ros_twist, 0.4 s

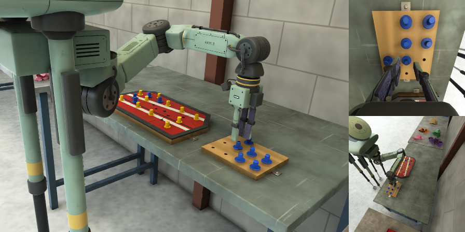R 577 -230 69, 0 1 -100, -100 1 0, 32. Base. Camera -132 -711 446, 63 68 -37, 75 -66 6

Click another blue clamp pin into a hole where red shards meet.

twist: {linear: {x: 0.002, y: -0.002, z: -0.057}, angular: {x: 0.00, y: 0.00, z: -0.02}}
gripper: {position: 0.023}
cmd_vel: {linear: {x: 0.000, y: 0.000}, angular: {z: 0.000}}
